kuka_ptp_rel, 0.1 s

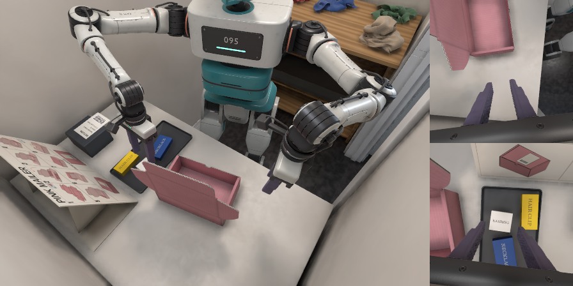R joints 111 41 -116 102 95 -74 80, 496 -211 79, 13 -5 -99, -37 -93 0, 69. L joints 93 37 -69 73 94 -107 -57, 541 220 201, -2 -18 -98, -100 10 0, 36. Torso joints 359. Base. Camera 881 198 800, -56 -21 -80, -31 95 -3

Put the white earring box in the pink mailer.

R: PTP_REL {A1 -1.73, A2 -0.34, A3 -0.49, A4 -0.10, A5 -1.60, A6 1.40, A7 0.77}
L: PTP_REL {A1 -0.01, A2 0.06, A3 0.02, A4 0.10, A5 0.02, A6 0.01, A7 0.04}
